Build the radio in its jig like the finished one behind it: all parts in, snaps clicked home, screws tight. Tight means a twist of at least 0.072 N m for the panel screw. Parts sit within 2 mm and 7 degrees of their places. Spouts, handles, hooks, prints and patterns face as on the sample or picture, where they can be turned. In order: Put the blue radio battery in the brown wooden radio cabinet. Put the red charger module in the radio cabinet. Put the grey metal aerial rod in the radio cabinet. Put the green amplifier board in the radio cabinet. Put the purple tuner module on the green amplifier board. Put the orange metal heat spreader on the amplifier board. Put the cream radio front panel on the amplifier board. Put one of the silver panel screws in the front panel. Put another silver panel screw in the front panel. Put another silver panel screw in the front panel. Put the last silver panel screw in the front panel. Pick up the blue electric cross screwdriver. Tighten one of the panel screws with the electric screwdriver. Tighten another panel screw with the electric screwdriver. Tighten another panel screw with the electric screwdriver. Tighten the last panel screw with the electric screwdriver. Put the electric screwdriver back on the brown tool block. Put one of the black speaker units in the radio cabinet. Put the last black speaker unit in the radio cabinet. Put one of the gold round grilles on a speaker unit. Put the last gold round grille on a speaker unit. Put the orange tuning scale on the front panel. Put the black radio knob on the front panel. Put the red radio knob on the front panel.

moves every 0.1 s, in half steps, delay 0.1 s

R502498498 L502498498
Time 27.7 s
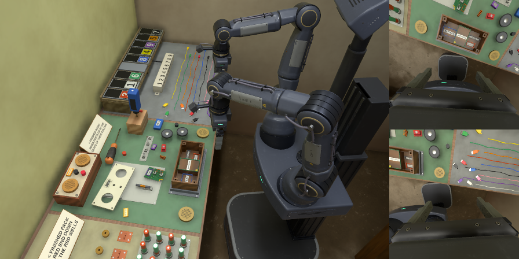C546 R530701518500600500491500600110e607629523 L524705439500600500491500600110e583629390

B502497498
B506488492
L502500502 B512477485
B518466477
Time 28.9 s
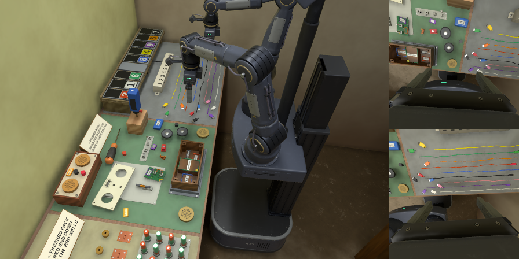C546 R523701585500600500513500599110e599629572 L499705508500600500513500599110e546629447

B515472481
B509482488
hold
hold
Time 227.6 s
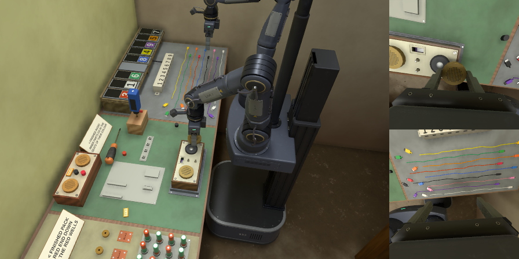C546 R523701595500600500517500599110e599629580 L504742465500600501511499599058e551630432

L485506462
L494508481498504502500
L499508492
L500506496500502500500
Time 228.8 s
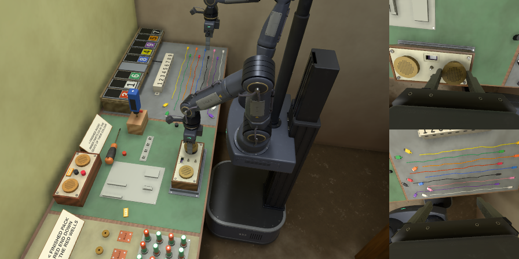C546 R523701595500600500517500599110e599629580 L501744459500600500515500599058e550631432

L504508500
L502510500500500498500
L502512500
L502512500
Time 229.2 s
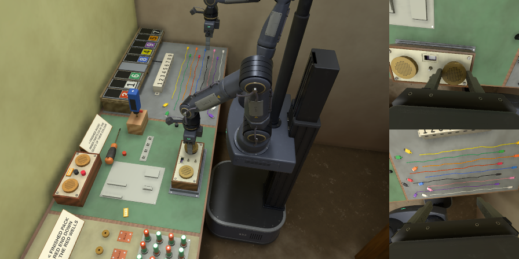C546 R523701595500600500517500599110e599629580 L501747459502600500515500599058e547631433

L502508498
L502504498
L502502500
hold
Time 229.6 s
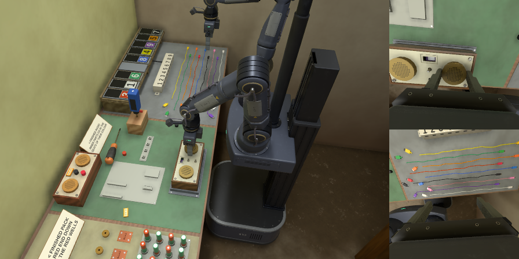C546 R523701595500600500517500599110e599629580 L502748459501600500515500599058e546631433

hold
L502508500
L502514500
L502520500
L502526500
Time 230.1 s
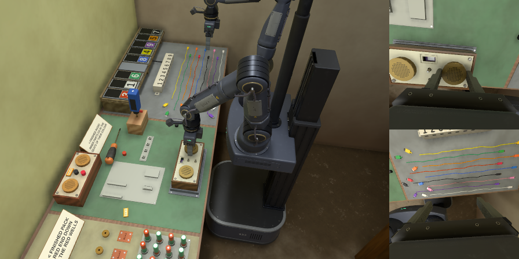C546 R523701595500600500517500599110e599629580 L501748459501600500515500599058e546631433

L502528498
L502528498
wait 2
L502518500
L504510500
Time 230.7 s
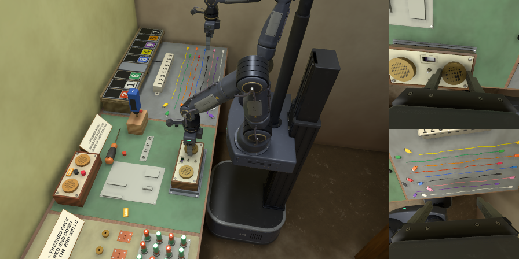C546 R524701595500600500517500599110e599629580 L501748459501600500515500599058e545631433

L502506500
L502502500
hold
hold
L502500500500500500500
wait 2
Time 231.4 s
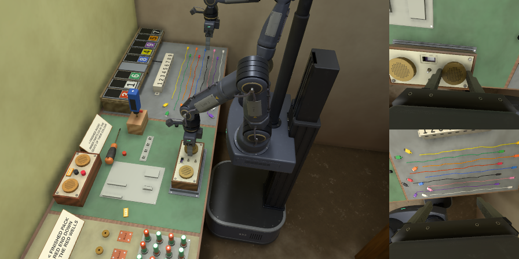C546 R523701595500600500517500599110e599629580 L501748459501600500515500599058e546631433

hold
L502500500500500500510
L502500500500500500508
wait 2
L500498500
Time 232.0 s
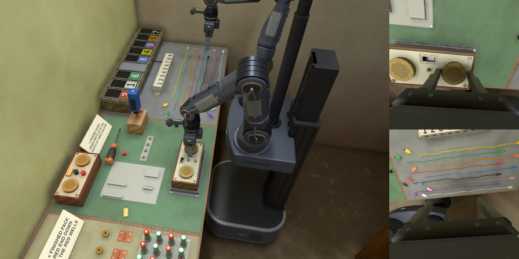C546 R523701595500600500517500599110e599629580 L502749459501600500515500599066e546631433

L502484498
L502468498
L491464487500498500500
L477470472500496498500
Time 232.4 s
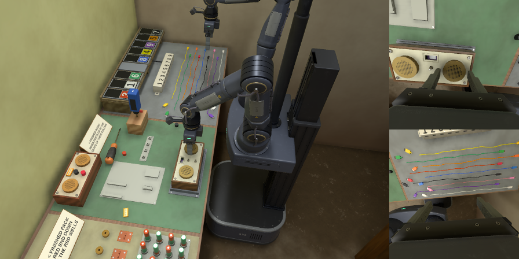C546 R523701595500600500517500599110e599629580 L501744459501600500515500599066e549631432

L456480452500494500500
L440488434500492500500
L433496425500490500500
L429502421500490500500
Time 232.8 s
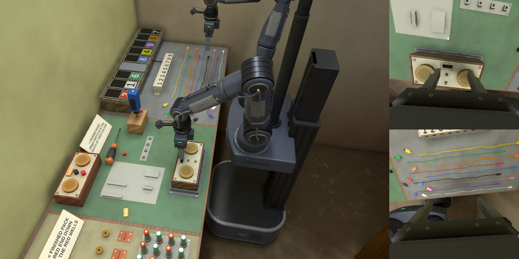C546 R523701595500600500517500599110e599629580 L489740446502600500509500600066e547632431

L427508421500490502500
L427510421500490502500
L429510421498490502500
L429512421498490502500
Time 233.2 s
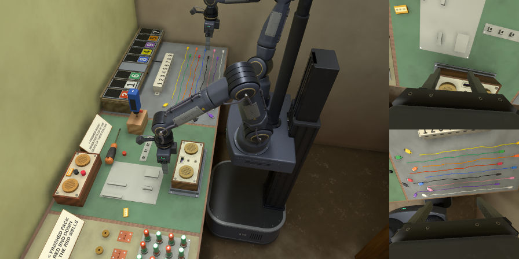C546 R523701595500600500517500599110e599629580 L473742429501600500502500600066e535636429

L429514421500490502500
L431516425500490502500
L431518423500490502500
L431520423500490502500
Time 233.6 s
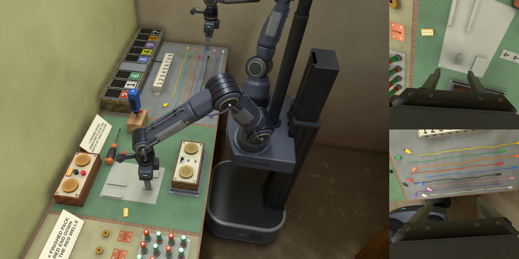C546 R523701595500600500517500599110e599629580 L457746412501600501494500600066e522645426

L431522425500490502500
L434524429498492502500
L445524441498494502500
L460522456500494502500
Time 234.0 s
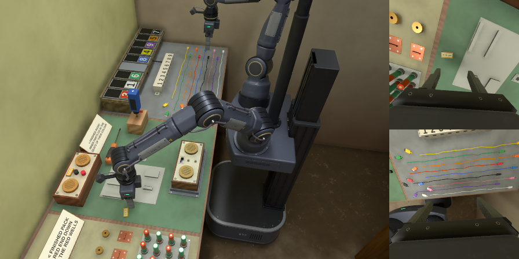C546 R523701595500600500517500599110e599629580 L445751398500600500489500599066e512656422

L475518471
L487514485
L494508495
L498504498498498500500
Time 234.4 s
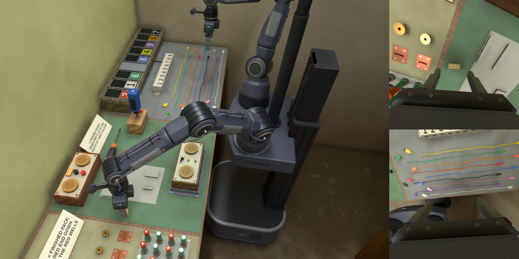C546 R523701595500600500517500599110e599629580 L439755393500600501487499599066e506665419

hold
L502500500500500500500
hold
hold
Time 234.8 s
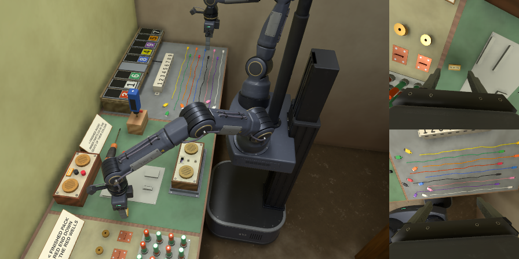C546 R523701595500600500517500599110e599629580 L439756393500600500486500599066e506665419

hold
hold
hold
L502496502
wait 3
L504504500500500500484
L502512502
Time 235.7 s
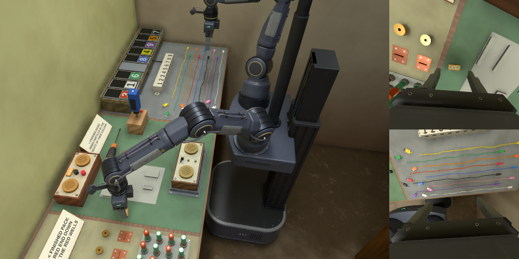C546 R523701595500600500517500599110e599629580 L439755393500600500486500599066e506665419

L502528502
L500538502
L502534502
L502522502
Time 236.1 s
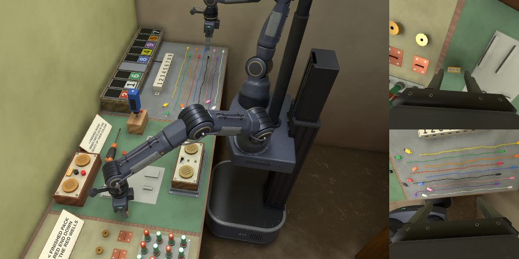C546 R523701595500600500517500599110e599629580 L439762393500600500486500599050e504668419

L502512500
L502506500
L500502500
hold
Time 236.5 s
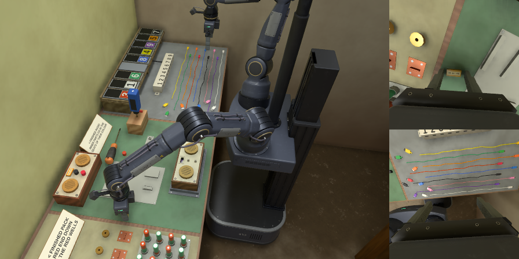C546 R523701595500600500517500599110e599629580 L439765393500600500486500599050e504669419

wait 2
L502498500500500500460
L502498500500500500460
L502498500500500502460
hold
L502496502500500500460
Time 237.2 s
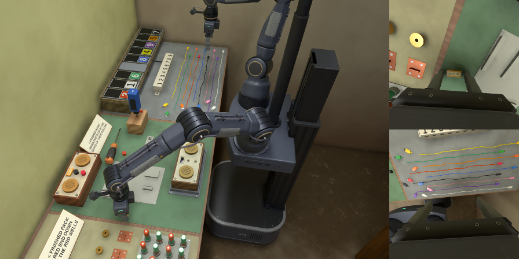C546 R523701595500600500517500599110e599629580 L439765393500600500486500599037e504669418

L502498502500500500490
L502494500500500500490
L502486500500500500490
L507472507500502500500
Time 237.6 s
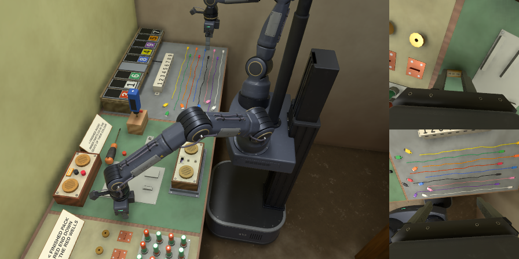C546 R523701595500600500517500599110e599629580 L439764393500600500486500599035e504669419

L518454518
L537444534500506500500
L553448551500508500500
L564454562500510500500
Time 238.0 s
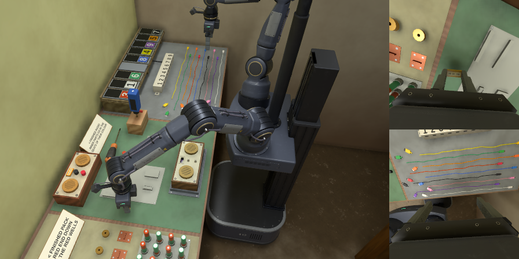C546 R523701595500600500517500599110e599629580 L444755398500600500489500599035e511657422

L570462567500510500500
L570470569500512498500
L574474571500512498500
L574476571500510498500
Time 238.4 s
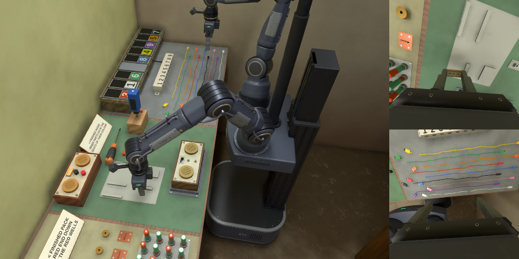C546 R523701595500600500517500599110e599629580 L459748413500600500498500600035e524643426

L574480571500510500500
L574482571500512500500
L574486571502512498500
L572488571502512498500
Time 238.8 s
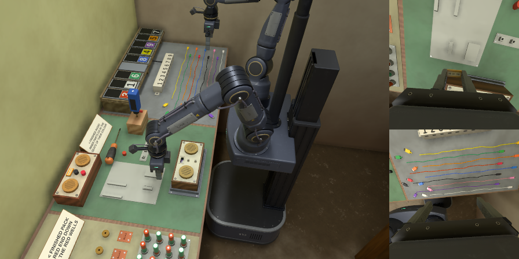C546 R523701595500600500517500599110e599629580 L475744428499600500506500600035e538635430

L568492567500510500500
L563496560500510500500
L548500545
L531502529500504498500
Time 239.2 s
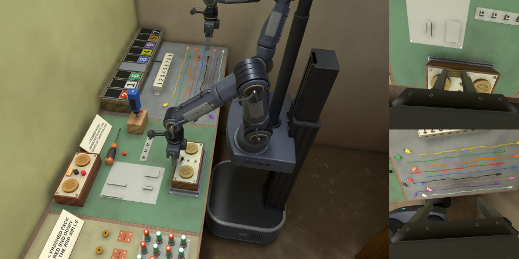C546 R523701595500600500517500599110e599629580 L488743441500600500513500599035e547632431

L520504518500504500500
L511504511
L506504505
hold
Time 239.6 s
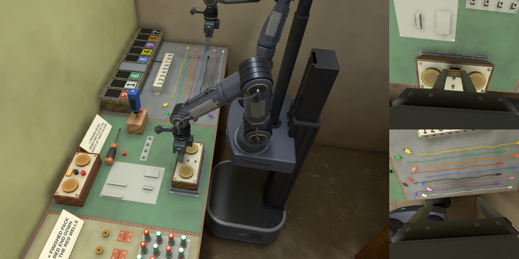C546 R523701595500600500517500599110e599629580 L492744445500600500515500599035e548632431

hold
L502500500
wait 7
L502500498
hold
hold
hold
